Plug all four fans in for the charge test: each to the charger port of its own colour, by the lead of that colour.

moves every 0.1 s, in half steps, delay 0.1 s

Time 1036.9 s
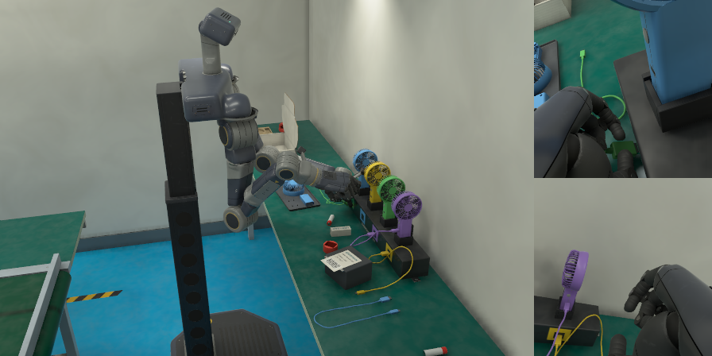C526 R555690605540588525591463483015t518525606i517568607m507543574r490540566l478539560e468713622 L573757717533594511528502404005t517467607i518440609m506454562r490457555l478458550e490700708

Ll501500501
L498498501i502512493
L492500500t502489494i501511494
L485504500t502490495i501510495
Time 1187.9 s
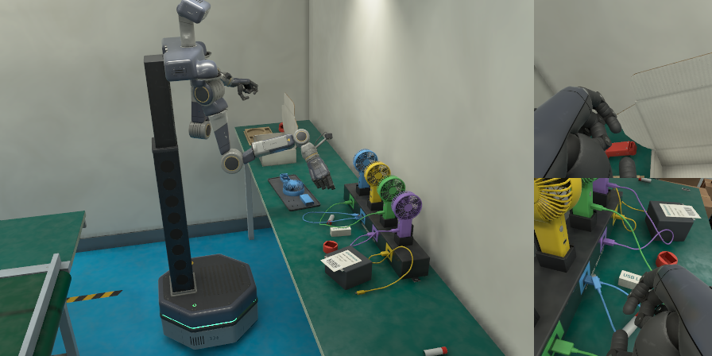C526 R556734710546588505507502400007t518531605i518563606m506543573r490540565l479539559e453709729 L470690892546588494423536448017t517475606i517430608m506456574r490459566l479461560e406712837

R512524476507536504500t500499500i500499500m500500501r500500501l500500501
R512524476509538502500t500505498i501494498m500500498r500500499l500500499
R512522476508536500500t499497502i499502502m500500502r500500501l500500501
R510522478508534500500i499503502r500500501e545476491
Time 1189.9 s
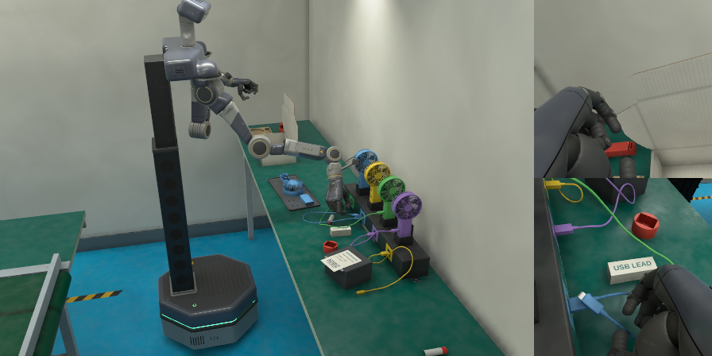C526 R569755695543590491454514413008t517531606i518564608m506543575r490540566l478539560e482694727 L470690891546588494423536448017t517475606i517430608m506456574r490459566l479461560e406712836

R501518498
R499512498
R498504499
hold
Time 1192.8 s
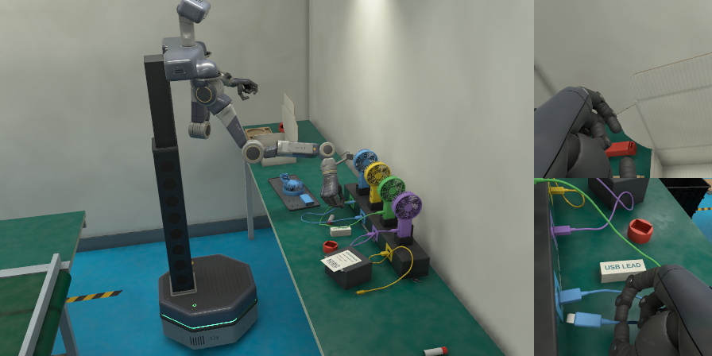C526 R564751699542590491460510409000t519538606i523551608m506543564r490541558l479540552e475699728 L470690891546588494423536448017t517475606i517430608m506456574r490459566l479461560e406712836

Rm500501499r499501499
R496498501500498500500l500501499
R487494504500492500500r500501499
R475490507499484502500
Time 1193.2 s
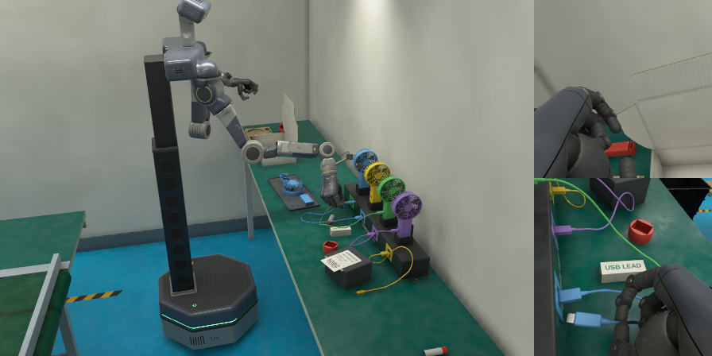C526 R563750699542590492462510408000t519538606i523551608m506545563r490542556l478542551e473700727 L470690891546588494423536448017t517475606i517430608m506456574r490459566l479461560e406712836

R461486509495476504500r500501499
R453484511493470504500
R451484512493466504500
R453486509493466504500
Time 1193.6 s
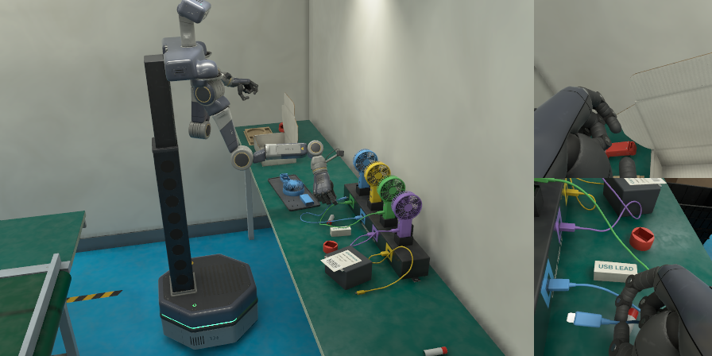C526 R554747702541591498483505402000t519538606i523551608m506545563r490543556l478542551e460707728 L470690891546588494423536448017t517475606i517430608m506456574r490459566l479461560e406712836

R454490507494466502500
R455494504494464502500
R457496502496464501500
R458498499496464501500
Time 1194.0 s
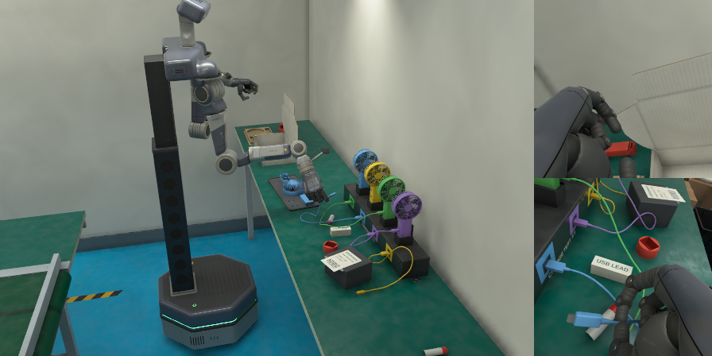C526 R546746703539592504506501400000t519539606i523550608m506545563r490543556l478542551e448711731 L470690891546588494423536448017t517475606i517430608m506456574r490459566l479461560e406712836

R462502496498464501500
R463504494498464501500
R464506491498466501500
R464508491498464501500
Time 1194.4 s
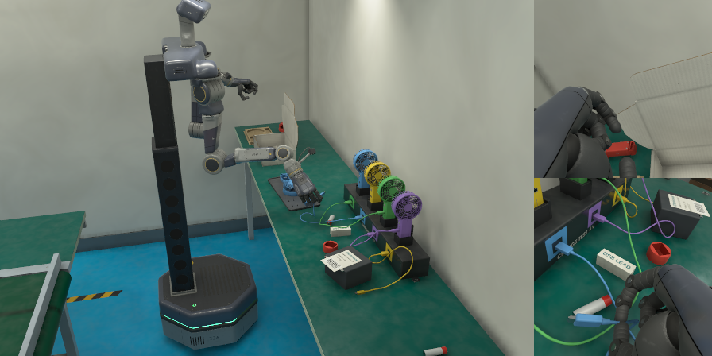C526 R537747703536592512533500406000t519539606i523550608m506545563r490543556l478542551e435713737 L470690891546588494423536448017t517475606i517430608m506456574r490459566l479461560e406712836

R466510491499464502500
R468510488499464502500
R470512488501464502500
R470514488501464502500
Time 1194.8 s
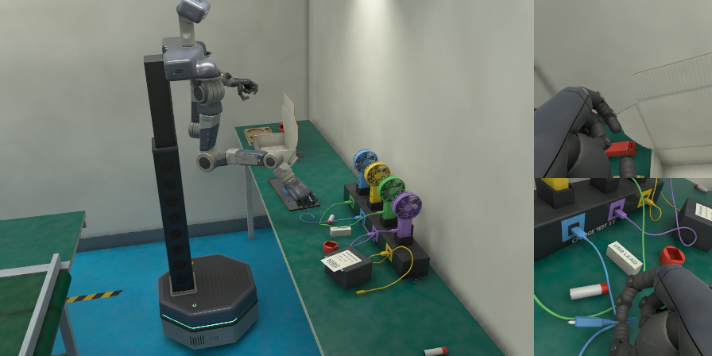C526 R530749701530593521557500418000t519539606i523550608m506545563r490543556l478542551e429712743 L470690892546588494423536448017t517475606i517430608m506456574r490459566l479461560e406712836

R470514488499464502500
R470516488499464502500
R471518487496462501500
R473518487496462501500
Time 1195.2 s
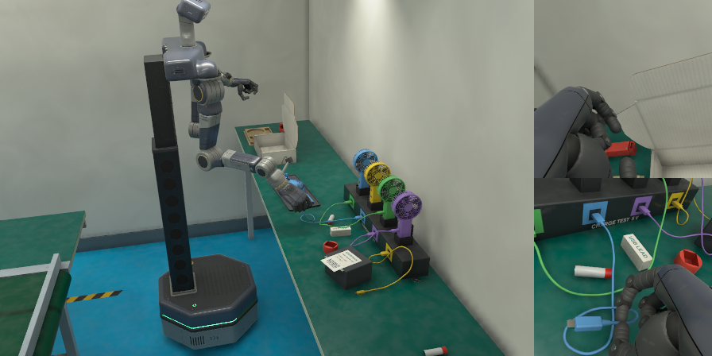C526 R524753698522594528577501436000t519539606i523550608m506545563r490543556l478542551e428712745 L470690892546588494423536448017t517475606i517430608m506456574r490459566l479461560e406712836

R475520486497464503500
R477520484497464503500
R477524486494464502500
R478528488494466502500
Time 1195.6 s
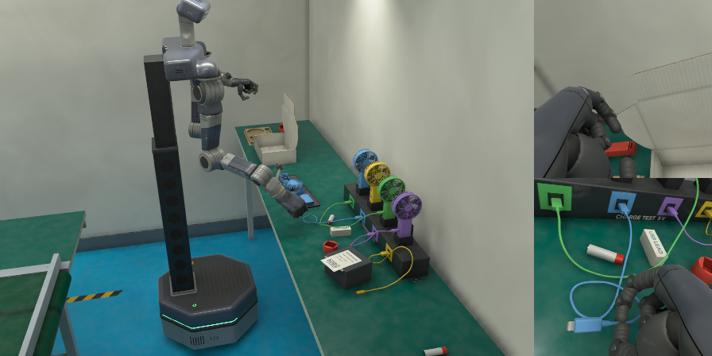C526 R518757695512595530591501459000t519538606i523550608m506545563r490543556l478542551e431713743 L470690891546588494423536448017t517475606i517430608m506456574r490459566l479461560e406712836

R483530490494472502500
R487530491494478502500
R490528494496486501500
R495524497i498494496
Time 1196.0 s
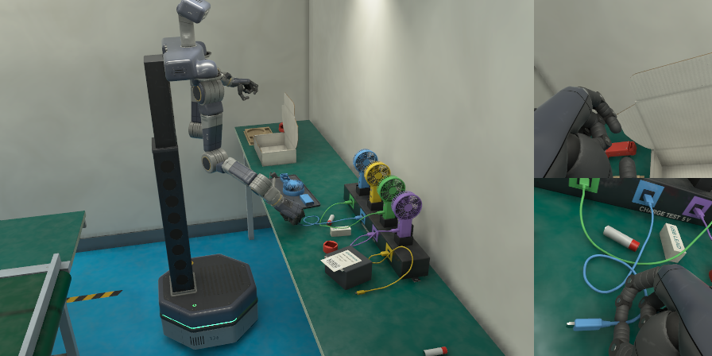C526 R515765693505596528598501479000t519538606i523550608m506545563r490543556l478542551e435713739 L470690891546588494423536448017t517475606i517430608m506456574r490459566l479461560e406712836

R498514501498498501500t499503498i497498497m500500502r500499502l500499501
Rt499495500i496507499m500499507r500498506l501499503
R498498501t499491501i496514500m500499507l501497506
Rt500489502i498514500m500500506l501498507
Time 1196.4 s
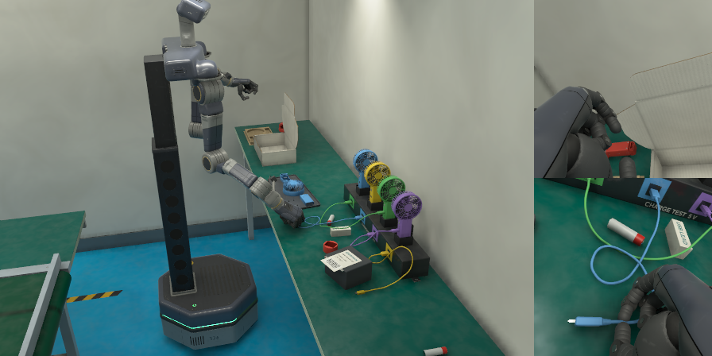C526 R515767693505596527598501480000t517537605i520554607m506544567r490541559l478541553e435713738 L470690891546588494423536448017t517475606i517430608m506456574r490459566l479461560e406712836

Ri498510501m500500506r500500502
Rt500497500i499503501r500500502
Ri499500500r500500502
R498498501r500500502l500500501
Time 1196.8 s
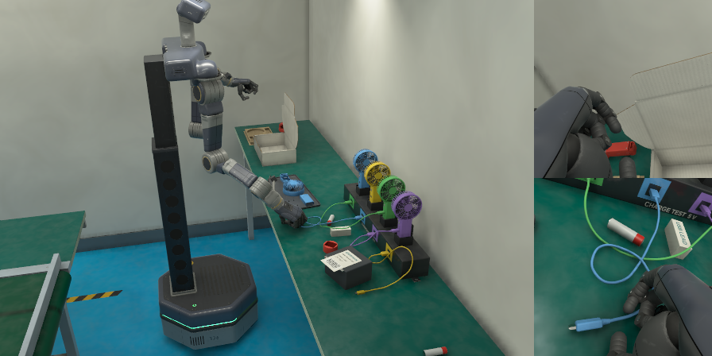C526 R515767693505596527598501480012t518528607i518566608m506543574r490541563l479539559e435713738 L470690891546588494423536448017t517475606i517430608m506456574r490459566l479461560e406712836

R498490501502498499500r500500502
R498480499506494498500r500500502
R498470494512486497500
R500466492518478497500e524496452
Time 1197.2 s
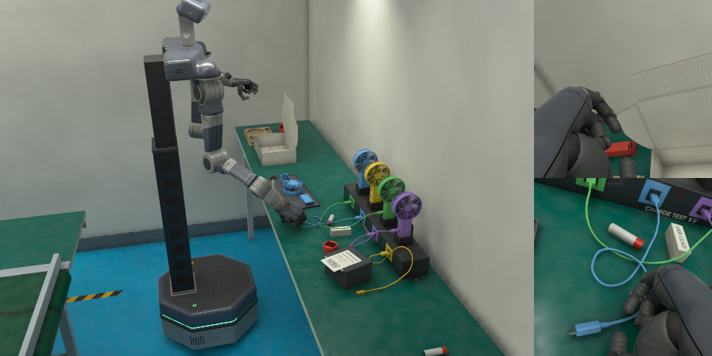C526 R515763693504595532599500485012t518528607i517566608m506543574r490541566l479539560e437712736 L470690892546588494423536448017t517475606i517430608m506456574r490459566l479461560e406712836

R500468492520476498500e525494443
R497472490518478499500
R499482496512486499500
hold
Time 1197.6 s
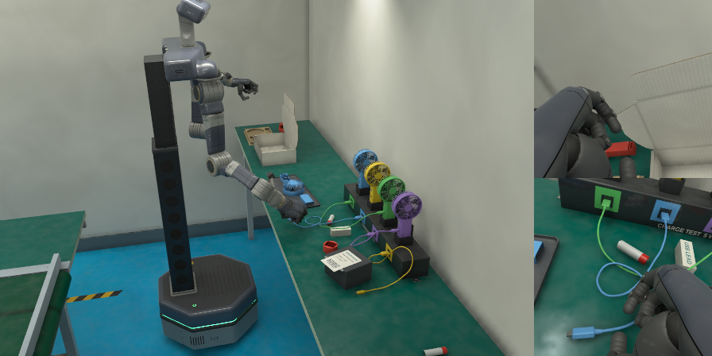C526 R515757692500590543600500500012t518528607i517566608m506543574r490541566l479539560e441711726 L470690891546589494423536448017t517475606i517430608m506456574r490459566l479461560e406712837

hold
hold
hold
hold
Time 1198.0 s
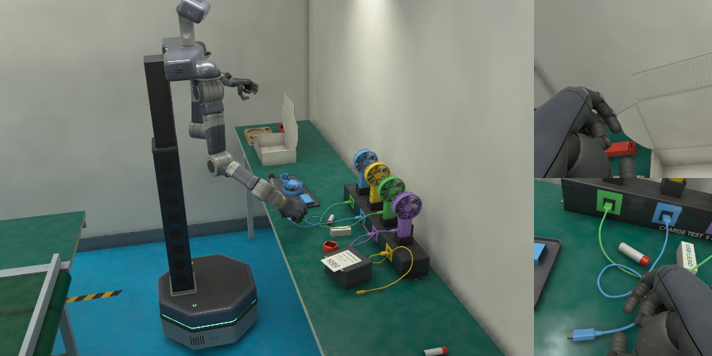C526 R515757692500590544600500500012t518528607i517566608m506543574r490541566l479539560e441711726 L470690891546588494423536448017t517475606i517430608m506456574r490459566l479461560e406712837

hold
hold
hold
hold
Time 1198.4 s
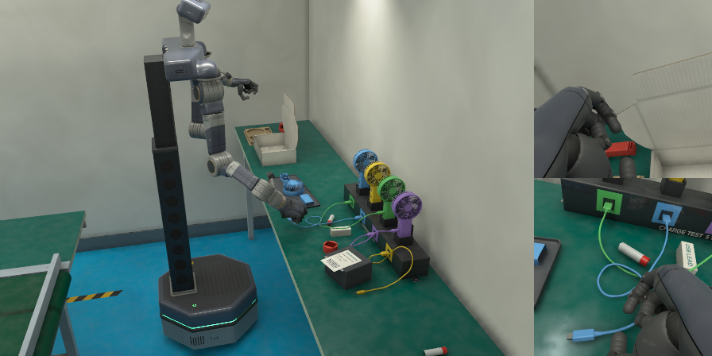C526 R515757692500590544600500500012t518528607i517566608m506543574r490541566l479539560e441711726 L470690891546588494423536448017t517475606i517430608m506456574r490459566l479461560e406712837

hold
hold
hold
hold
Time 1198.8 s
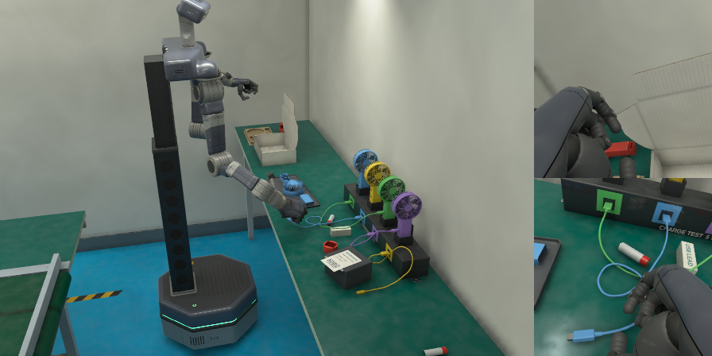C526 R515757692500590544600500500012t518528607i517566608m506543574r490541566l479539560e441711726 L470690891546588494423536448017t517475606i517430608m506456574r490459566l479461560e406712837

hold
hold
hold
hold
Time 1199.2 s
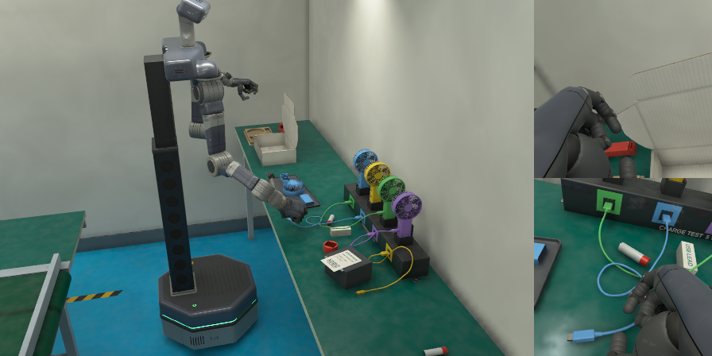C526 R515757692500590544600500500012t518528607i517566608m506543574r490541566l479539560e441711726 L470690891546588494423536448017t517475606i517430608m506456574r490459566l479461560e406712837

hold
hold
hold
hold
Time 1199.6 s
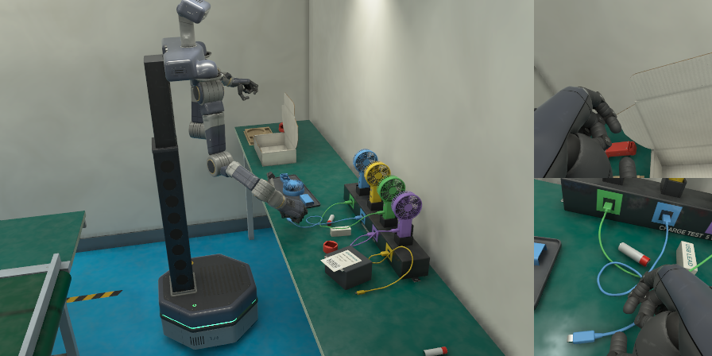C526 R515757692500590544600500500012t518528607i517566608m506543574r490541566l479539560e441711726 L470690891546588494423536448017t517475606i517430608m506456574r490459566l479461560e406712837

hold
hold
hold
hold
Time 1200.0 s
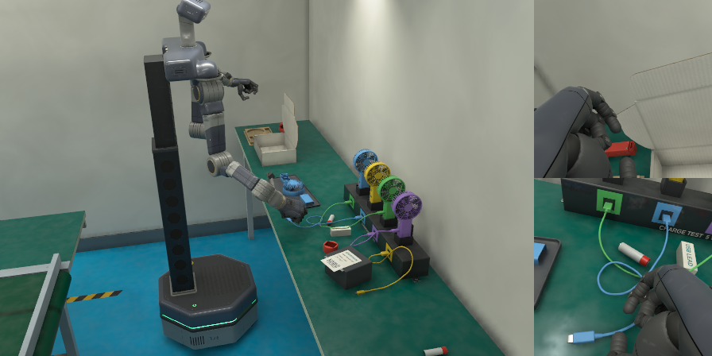C526 R515757692500590544600500500012t518528607i517566608m506543574r490541566l479539560e441711726 L470690891546588494423536448017t517475606i517430608m506456574r490459566l479461560e406712837

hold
R497500503500492500500t500502499i500499499
R495502505500482500500t500506498i501495498m500500498r500500499l500500498
R494504510500472500500t500503499i500497499m500500499r500499500l500500499
R496506514500466500500t501507498i501494498m500500497r500500498l500501498
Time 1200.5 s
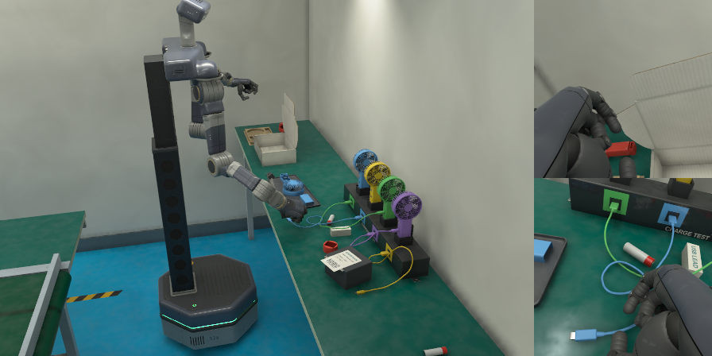C526 R514758693495590544600500510007t518531606i518563606m506543573r490540565l478539559e443710723 L470690891546588494423536448017t517475606i517430608m506456574r490459566l479461560e406712837

R494508516500464500500t500498501i500502501m500500501r500500501l501500501
R492512517500464500500
R491518521500468500500i499503502
R490522524500472500500
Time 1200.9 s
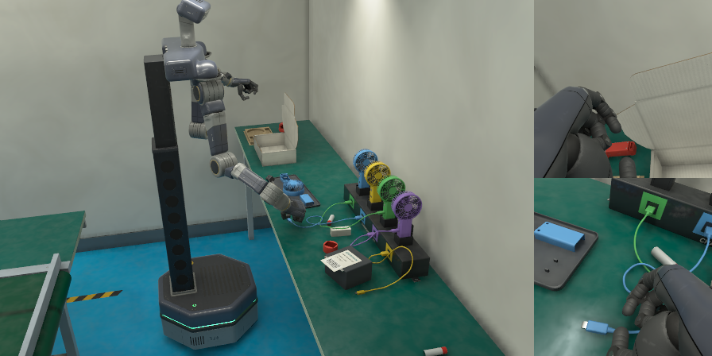C526 R513760696485590541594501533007t518532606i518563607m506543573r490540566l479539559e446709719 L470690891546588494423536448017t517475606i517430608m506456574r490459566l479461560e406712837

R489526520500482500500
R493526512
R496524507
R497518503
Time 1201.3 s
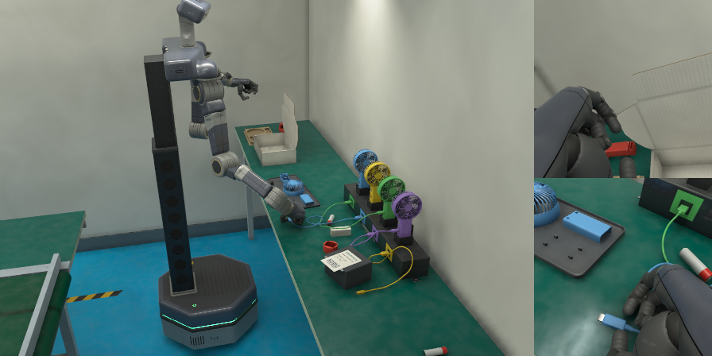C526 R511766700479590539589501546009t518530606i518564608m506543574r490540566l479539559e447708718 L470690891546588494423536448017t517475606i517430608m506456574r490459566l479461560e406712837

R498512501
R498516501
Rt499499501
Rt499503501i500497501
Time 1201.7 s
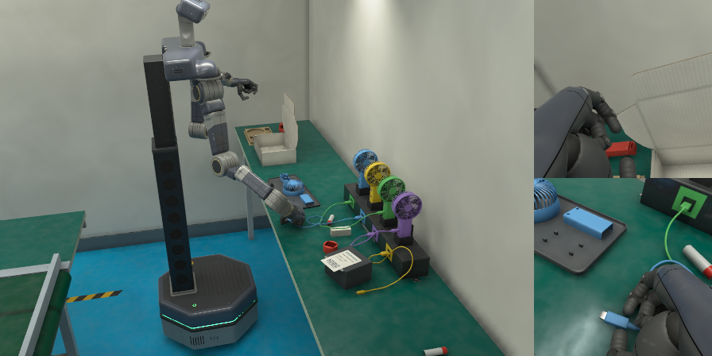C526 R511767700480590539589500546008t519530605i518564607m506543574r490540566l479539559e448708717 L469690892546588493423536448017t517475606i517430608m506456574r490459566l479461560e406712836

Rt499504501i500496501
hold
Ri500496501
Rt498503501i500496501
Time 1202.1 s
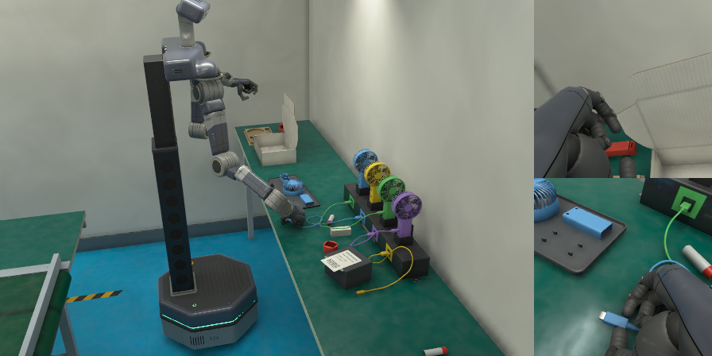C526 R512767700480590539589500546005t519532606i518561607m506543574r490540566l479539559e448708717 L469690892546588493423536448017t517475606i517430608m506456574r490459566l479461560e406712837

hold
Rt498498501i500496501
Rt499499500i500501501
Rt499504498i501496498m500500499r500500499l500500499
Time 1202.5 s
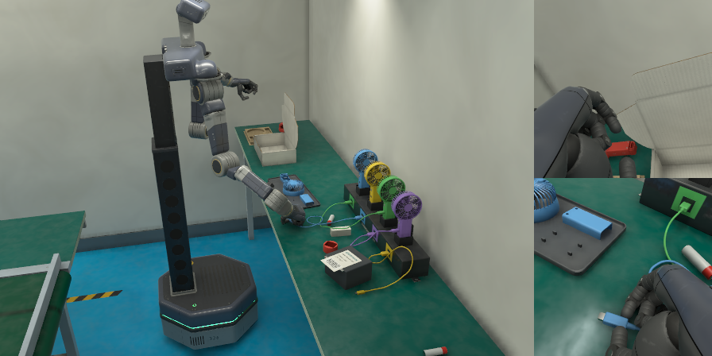C526 R512767700480590539589500546003t519533606i518559607m506543574r490540566l479539559e448708717 L469690892546588493423536448017t517475606i517430608m506456574r490459566l479461560e406712837

Rt499510496i501493497m500500497r500500497l500500498
R494512502t500514494i502489495l501500497
R494498502m500500497r500500497
R494484502i502489495m500500497r500500497l501501497
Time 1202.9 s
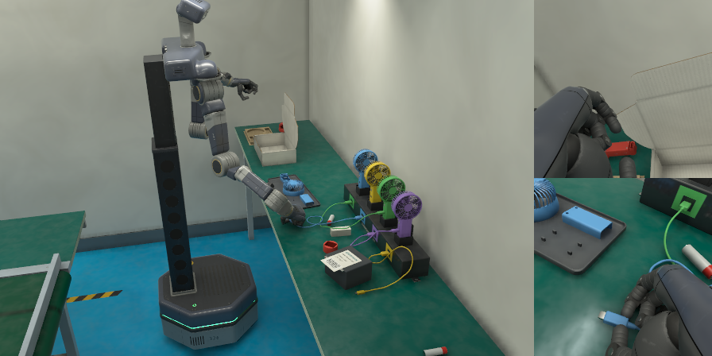C526 R511767700480590539589500546001t520534605i520558606m506543571r490540564l479539557e448708717 L469690892546588494423536448017t517475606i517430608m506456574r490459566l479461560e406712837

R498472501t500513494i501488494m500500497r500500497
R500464500t500509496i499491496m500500497r500500497l500500498
R501456502t500505498i497495498m500500497r500500497l500500498
R505448503m500500497l500500498
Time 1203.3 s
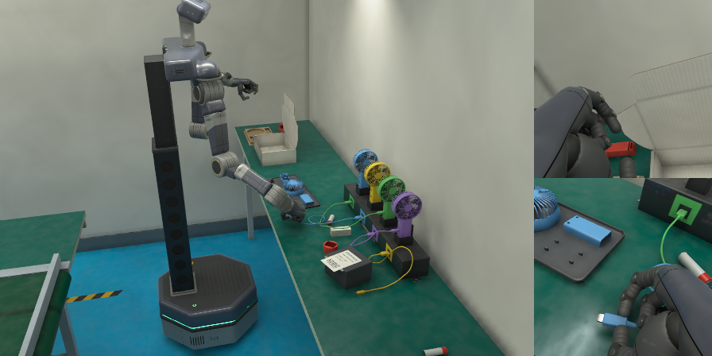C526 R511762700479590539589501546001t518535606i521558608m506543567r490540560l479539554e447708718 L470690891546588494423536448017t517475606i517430608m506456574r490459566l479461560e406712837

R507456504m500500497r500501497l500501498
R507468502t500506497
R502482501m500501498l500501499
hold
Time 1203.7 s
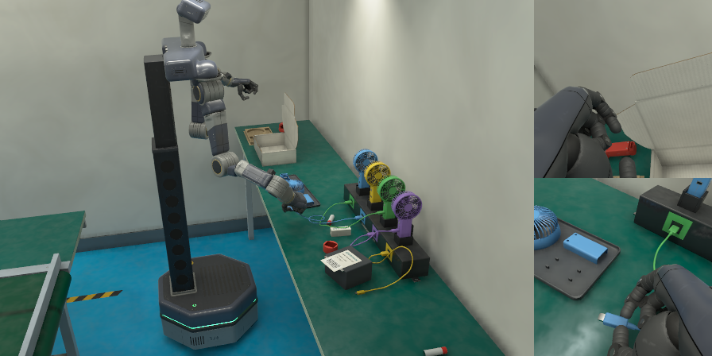C526 R513753700480590539589501545001t518535606i519558608m506544564r490541557l479540552e447708718 L470690891546588494423536448017t517475606i517430608m506456574r490459566l479461560e406712837

Ri501494497m500501499r499501499l500501499
hold
hold
Rr500502499
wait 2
R500494500502508499500
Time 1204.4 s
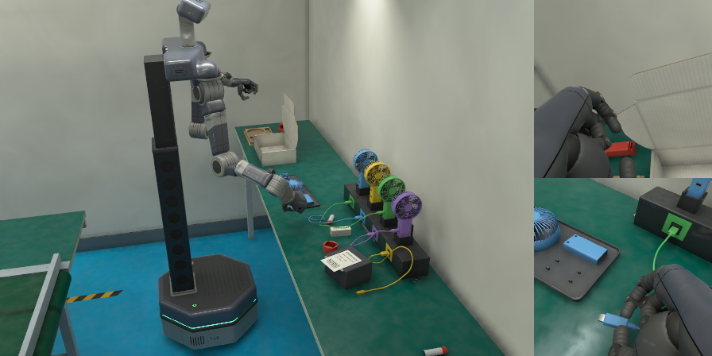C526 R513753700479590539589501545002t518535606i519558608m506545563r490543556l478541551e447708718 L470690891546588494423536448017t517475606i517430608m506456574r490459566l479461560e406712837

R502488499504516499500
R502482501504524499500
R505476503504530501500
R507476502504534501500
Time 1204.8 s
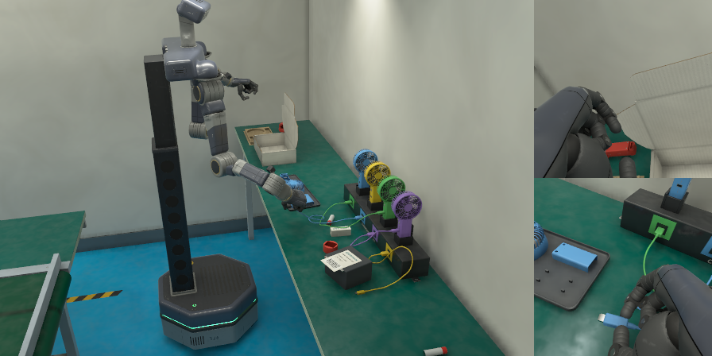C526 R514750701486589544595499533002t518535606i519558608m506545563r490543556l478541551e446709721 L470690891546588494423536448017t517475606i517430608m506456574r490459566l479461560e406712837

R507476502504534501500
R507476502504534501500
R507476504504534501500
R508478506504532501500
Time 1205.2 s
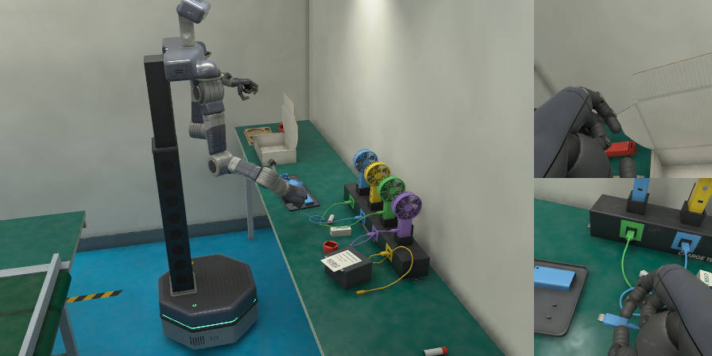C526 R517745701497587549600500507002t518535606i519558608m506545563r490543556l478541551e442711727 L470690891546588494423536448017t517475606i517430608m506456574r490459566l479461560e406712837

R510480506504532499500
R510480506506532498500
R510478507506534498500
R510478507504534499500
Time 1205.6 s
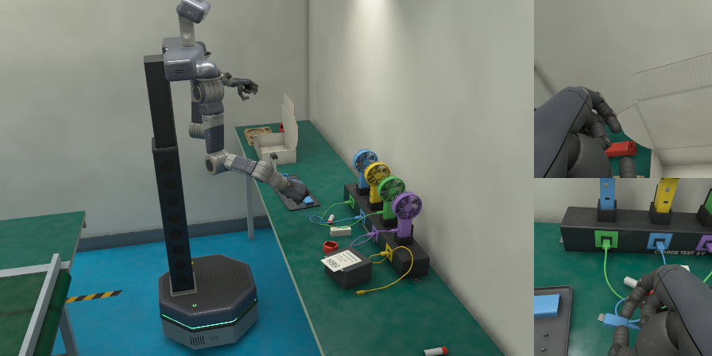C526 R520740703512585551598500479002t518535606i519558608m506545563r490543556l478541551e437712735 L470690891546589494423536448017t517475606i517430608m506456574r490459566l479461560e406712837

R511480509504532499500
R513482511504532499500
R515484510504534499500
R515484510503534497500
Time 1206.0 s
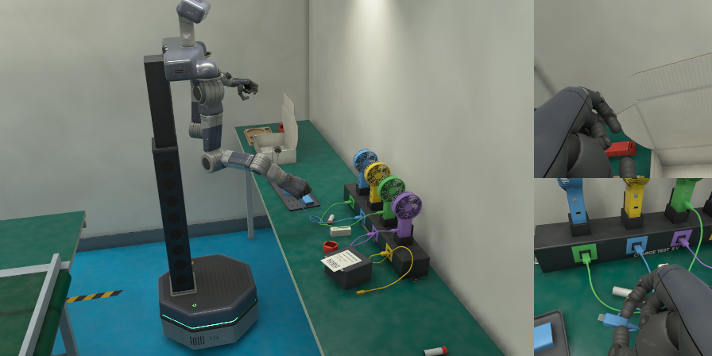C526 R523736704523584550591500458002t518535606i519558608m506545563r490543556l478541551e434713740 L470690891546588494423536448017t517475606i517430608m506456574r490459566l479461560e406712837

R513482511503534497500
R514482513503532497500
R516482512503532497500
R516484512503534497500
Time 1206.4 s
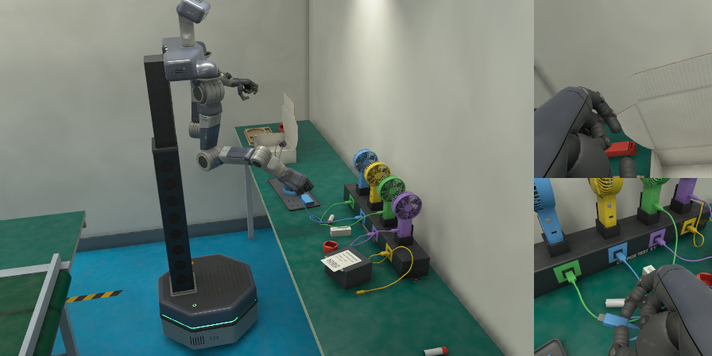C526 R528732707538582543575500434002t518535606i519558608m506545563r490543556l478541551e428712746 L470690892546588494423536448017t517475606i517430608m506456574r490459566l479461560e406712837

R516484512503534497500
R515484510501530498500
R513488509501524498500
R509490508501518498500
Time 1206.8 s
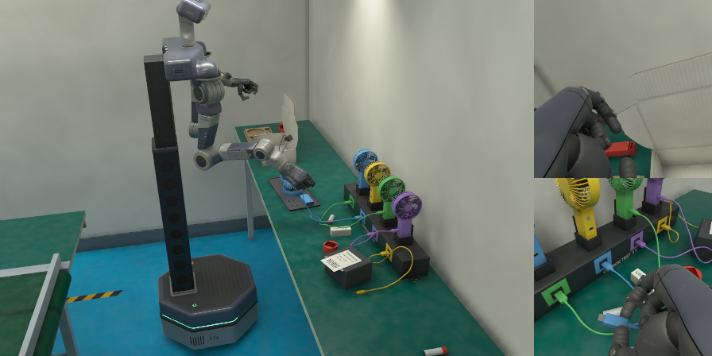C526 R532729709548580534559499419002t518535606i519558608m506545563r490543556l478541551e425712747 L470690892546588494423536448017t517475606i517430608m506456574r490459566l479461560e406712837

R505492505502514499500
hold
hold
hold
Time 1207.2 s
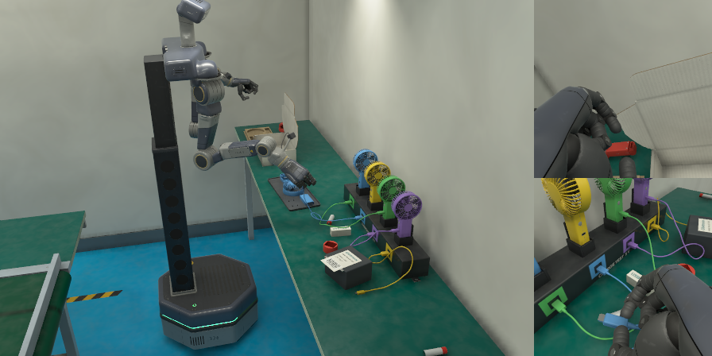C526 R533728709551580532553500415002t518535606i519558608m506545563r490543556l478541551e425712747 L470690892546588494423536448017t517475606i517430608m506456574r490459566l479461560e406712837

R498498501
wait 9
R505490505499506498500
R513482511501514496500
R524474518503520495500
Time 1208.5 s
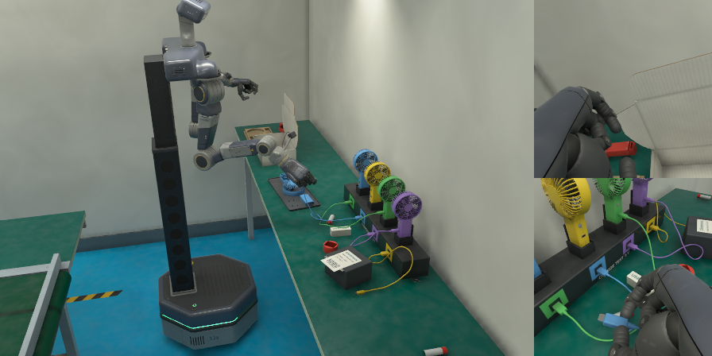C526 R535727710552580530551499414002t518535606i519558608m506545563r490543556l478541551e425712746 L470690891546588494423536448017t517475606i517430608m506456574r490459566l479461560e406712837

R531470522503524497500
R538472523501524498500
R541476521501526498500t500506497i501493496
R543482521501526498500i501494496
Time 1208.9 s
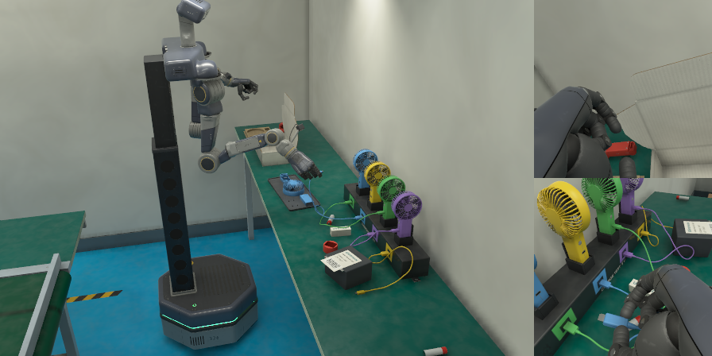C526 R543721715559578522535500406002t518535606i519558608m506545563r490543556l478541551e430713741 L470690892546588494423536448017t517475606i517430608m506456574r490459566l479461560e406712837

R547486520500526500500i501493496e564494455
R552494521500522500500i501494497e572490454
R552502516500518500500
R548508515501512502500
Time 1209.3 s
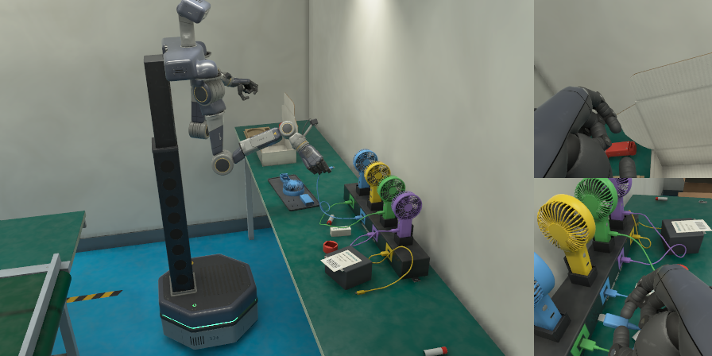C526 R554719718562578511518499402002t517535606i519558608m506545563r490543556l478541551e443712732 L470690891546588494423536448017t517475606i517430608m506456574r490459566l479461560e406712836

R541510513501508502500
R529510508501504502500
R518506505501502502500
R507502502
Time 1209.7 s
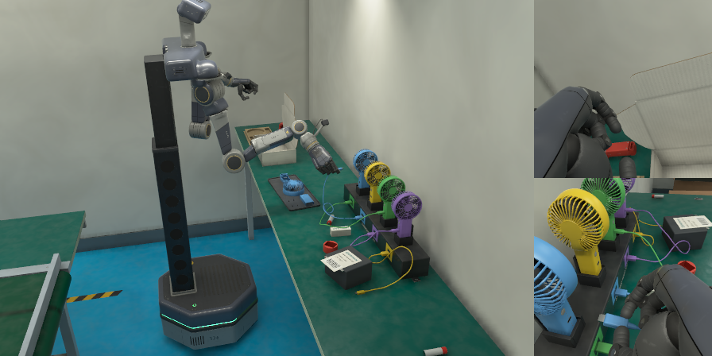C526 R563721721561579507512500401002t517535606i519558608m506545563r490543556l478541551e455709728 L470690892546588494423536448017t517475606i517430608m506456574r490459566l479461560e406712837

R501500502
hold
hold
R507502504
R517506508501500502500
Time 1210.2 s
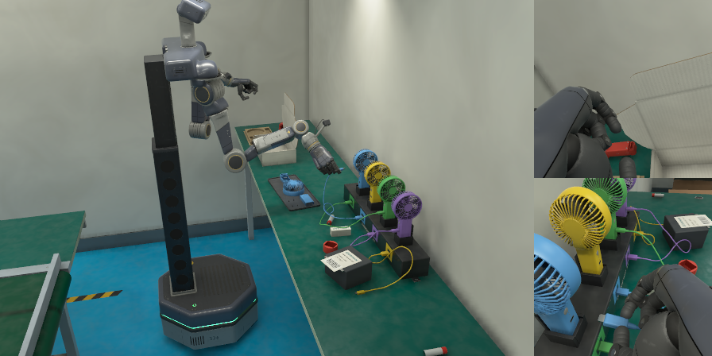C526 R563722721561579507512500401002t517535606i519558608m506545563r490543556l478541551e456708728 L470690891546588494423536448017t517475606i517430608m506456574r490459566l479461560e406712837

R524510512499500504500
R527514515500500506500
R527520513500502508500
R524524512499502511500
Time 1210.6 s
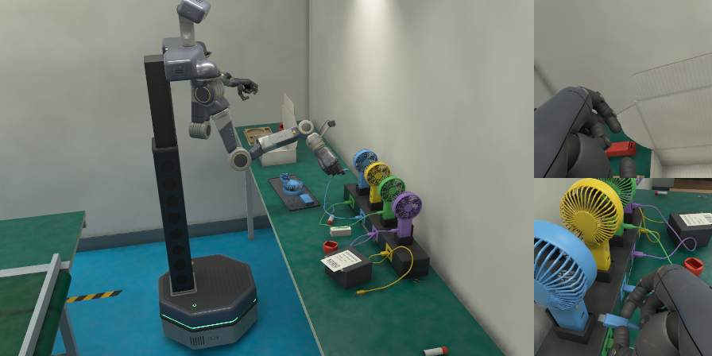C526 R568724723559581507512500401002t517535606i519558608m506545563r490543556l478541551e462706727 L470690891546588494423536448017t517475606i517430608m506456574r490459566l479461560e406712837

R519528509497500511500
R514528504496500514500
R506526500493502512500
R502522499493502510500
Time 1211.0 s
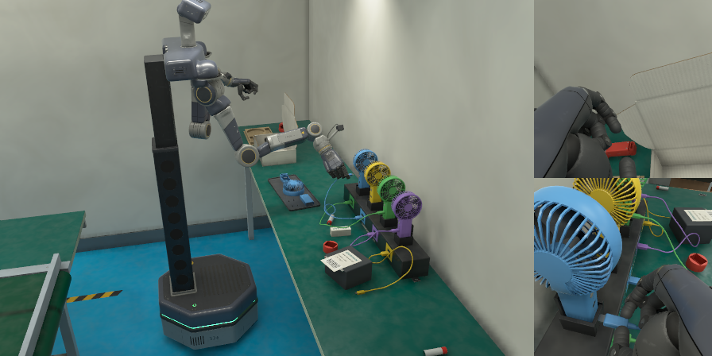C526 R573731725551586505511499401002t517535606i519558608m506545563r490543556l478541551e469703728 L470690892546588494423536448017t517475606i517430608m506456574r490459566l479461560e406712837

R500516500494500508500
R499508498495500505500
R499502498497500503500
hold
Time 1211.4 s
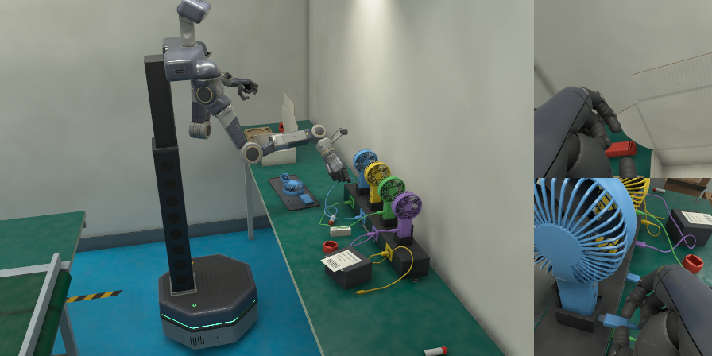C526 R573735725546589500510495401002t517535606i519558608m506545563r490543556l478541551e472701729 L470690892546588494423536448017t517475606i517430608m506456574r490459566l479461560e406712837

hold
hold
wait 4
R498500494498502501500
R501500487499502502500
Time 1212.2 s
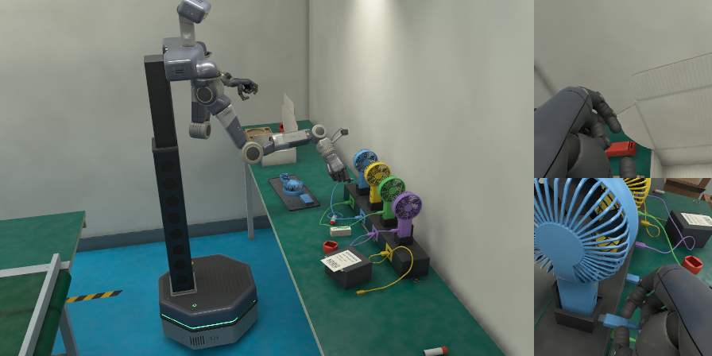C526 R574735725545589500510495401002t517535606i519558608m506545563r490543556l478541551e473701729 L470690891546588494423536448017t517475606i517430608m506456574r490459566l479461560e406712837

R506500484499502502500
R509500481496504501500
R510500483496504501500
R508500485
